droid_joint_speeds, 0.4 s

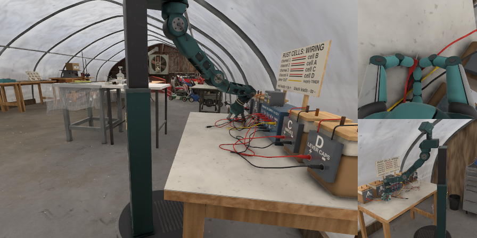R joints 0 39 41 26 -103 -3, 578 109 6, 32 42 -85, 95 -17 27, 15, tips 0 -18 136, 12 7 137, -13 8 136. Torso joints 710. Base. Camera -205 -926 327, 31 92 -25, 95 -32 2

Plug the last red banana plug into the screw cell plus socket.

[0.00, 0.00, 0.01, 0.00, 0.00, 0.00, 0.95, 0.000, 0.000, 0.000, -0.013, -0.008, 0.000, 0.008, -0.005, -0.001, 0.000, 0.000, 0.000, 0.000]
